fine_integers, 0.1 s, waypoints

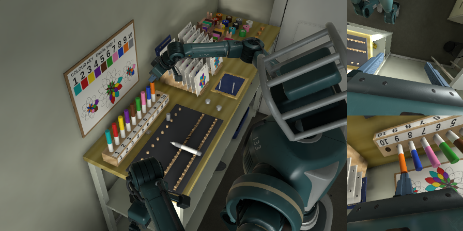R 652 -263 171, 55 1 -84, 0 100 1, 0. L 292 344 259, 0 0 -100, 0 100 0, 110. Base. Camera 61 661 1022, 33 -63 -70, -88 -47 0
65204,-26273,17061,13,25593,205,0,29169,34380,25902,-9,31370,-24,11000,0,0,0

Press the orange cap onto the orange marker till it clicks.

65167,-26534,15591,40,25986,19,22,29493,34248,25887,-4,31416,-2,11000,23,24,2
